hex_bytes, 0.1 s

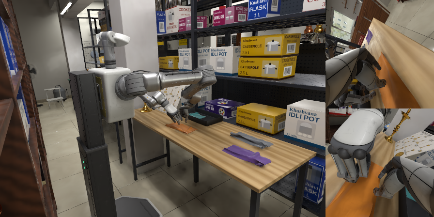R 132 541 1509, -6 100 -2, -52 -2 85, 20, tips 14 26 134, 17 77 135, 7 47 80, -11 44 71. L 74 541 1467, 37 90 21, -55 2 84, 20, tips 14 -25 134, 16 -76 135, 7 -47 81, -11 -43 71. Base. Camera 597, -2 28 96, 100 6 0

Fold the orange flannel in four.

7F580083D8028037D8CE58008008008008008008008008008008008008158008377E07F27D9CF0800800800800800800800800800800800800800800800
